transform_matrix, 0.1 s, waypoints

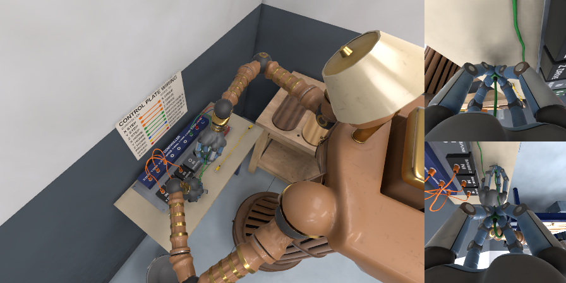R 509 118 303, 5 50 -87, -65 67 35, 9, tips 0 -15 178, 15 0 178, 1 13 178, -14 0 177. L 512 191 38, -18 -40 -90, 93 22 -28, 5, tips 0 12 176, 12 -1 176, -1 -13 176, -12 1 176. Base. Camera 230 510 1221, 28 -46 -84, -86 -50 -1
right matrix: -0.761 -0.647 0.047 0.509 -0.544 0.675 0.499 0.118 -0.354 0.354 -0.865 0.303; gripper: 0.009; thumb: 0.000 -0.015 0.178; index: 0.015 0.000 0.178; middle: 0.001 0.013 0.178; ring: -0.014 0.000 0.177
left matrix: -0.312 0.934 -0.176 0.512 0.888 0.221 -0.403 0.191 -0.338 -0.282 -0.898 0.038; gripper: 0.005; thumb: 0.000 0.012 0.176; index: 0.012 -0.001 0.176; middle: -0.001 -0.013 0.176; ring: -0.012 0.001 0.176
base: 0.000 0.000 0.000

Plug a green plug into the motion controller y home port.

right matrix: -0.761 -0.647 0.046 0.512 -0.544 0.675 0.499 0.107 -0.355 0.354 -0.865 0.296; gripper: 0.001; thumb: 0.000 0.014 0.157; index: -0.027 0.000 0.143; middle: 0.000 -0.028 0.143; ring: 0.025 0.000 0.144
left matrix: -0.320 0.931 -0.178 0.513 0.886 0.227 -0.404 0.194 -0.336 -0.287 -0.897 0.057; gripper: 0.000; thumb: 0.000 -0.014 0.158; index: -0.027 0.001 0.144; middle: 0.000 0.023 0.146; ring: 0.025 -0.001 0.146
base: 0.000 0.000 -0.001
